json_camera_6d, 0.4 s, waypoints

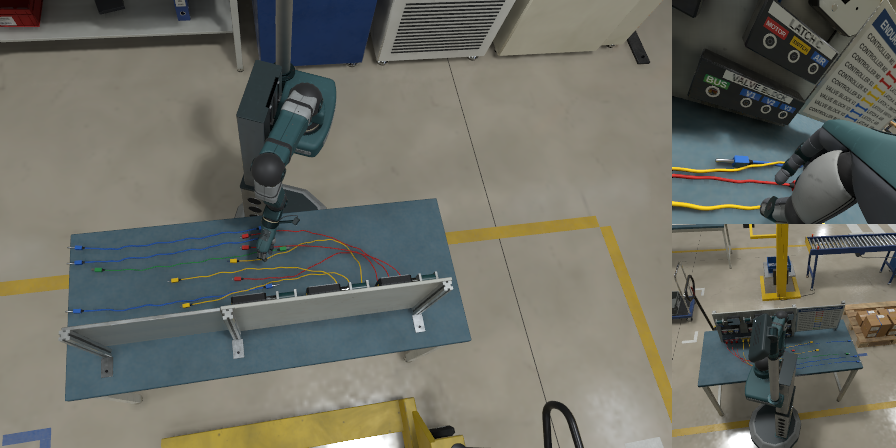R -260 119 1899, -5 56 83, -45 73 -52, 9, tips 15 30 125, 16 64 125, 6 44 75. Base. Camera 2802, 11 -37 -92
{"arm": {"position": [-0.260, 0.119, 1.899], "rotation": [0.892, 0.395, -0.218, -0.449, 0.729, -0.517], "gripper": 0.009, "thumb": [0.015, 0.030, 0.125], "index": [0.016, 0.064, 0.125], "middle": [0.006, 0.044, 0.075]}, "base": [0.000, 0.000, 0.000]}

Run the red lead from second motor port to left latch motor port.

{"arm": {"position": [-0.291, 0.089, 1.919], "rotation": [0.930, 0.318, 0.185, -0.156, 0.797, -0.584], "gripper": 0.009, "thumb": [0.015, 0.030, 0.125], "index": [0.016, 0.064, 0.125], "middle": [0.006, 0.044, 0.075]}, "base": [0.000, 0.000, 0.000]}
